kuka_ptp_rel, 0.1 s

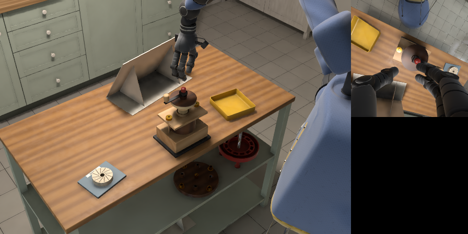R joints 136 36 -119 117 -68 33 81, 660 -151 1173, 1 9 -100, 3 100 9, 42, tips 0 -39 177, 15 26 178, -15 26 178. Torso joints 660. Camera 23 1093 2122, 36 -67 -64, -87 -49 1

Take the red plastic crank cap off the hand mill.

GRIP(28.7)
SET_thumb({thumb_x 0.0, thumb_y 3.6, thumb_z 0.0})
